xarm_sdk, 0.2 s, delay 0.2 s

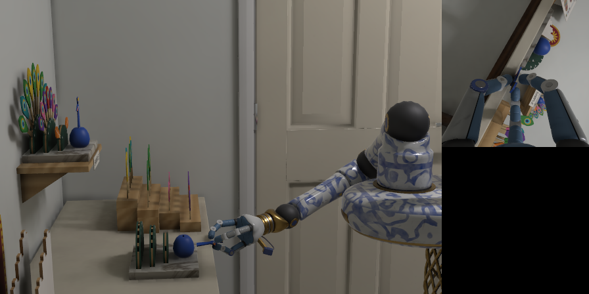R 553 -63 786, 86 51 -8, 7 4 100, 16, tips 0 -15 147, 13 7 147, -16 9 146. Base. Camera 662 1621 1394, -7 -98 -20, -100 8 -1
arm.set_servo_cartesian([553.1, -62.9, 785.8, 94.7, -0.1, 120.6])
arm.set_gripper_position(98)
arm.move_thumb(0.0, -15.0, 146.5)
arm.move_index(13.4, 7.4, 146.7)
arm.move_middle(-15.8, 9.0, 146.2)
base.move(0.0, 0.0, 0.0)

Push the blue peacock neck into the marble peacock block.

arm.set_servo_cartesian([553.4, -62.8, 785.9, 94.6, -0.1, 120.6])
arm.set_gripper_position(0)
arm.move_thumb(0.0, -7.3, 146.7)
arm.move_index(5.6, 3.5, 146.8)
arm.move_middle(-9.8, 6.0, 146.3)
base.move(-0.1, 0.0, 0.0)
